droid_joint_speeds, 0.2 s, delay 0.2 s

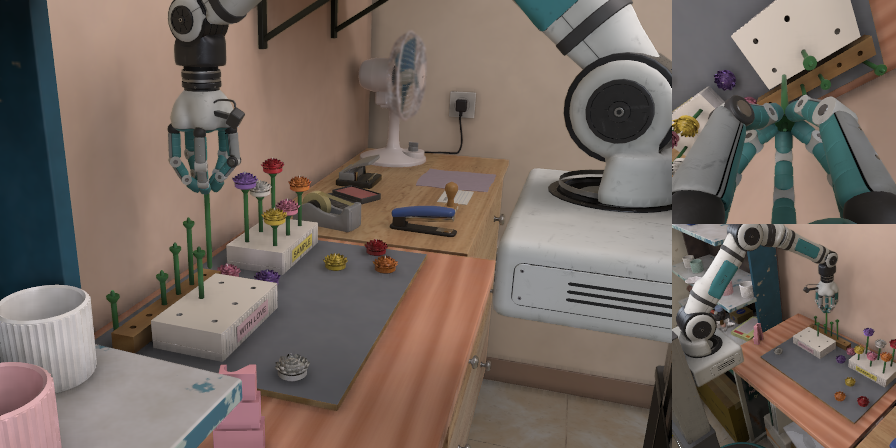R joints 8 36 86 0 57 -14, 661 -79 237, 0 0 -100, 99 10 0, 13, tips 0 -15 146, 15 -5 146, 8 13 146, -8 11 146, -13 -4 146. Torso joints 843. Base. Camera 102 824 521, 33 -89 -32, -94 -35 1

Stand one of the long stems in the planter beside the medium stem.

[0.02, 0.02, 0.03, 0.01, -0.05, 0.02, 1.00, 0.000, 0.000, 0.000, 0.000, 0.000, 0.000, 0.000, 0.000, 0.000, 0.000, 0.000, 0.000, 0.000, 0.000, 0.000, 0.000, 0.000, 0.000, 0.00]
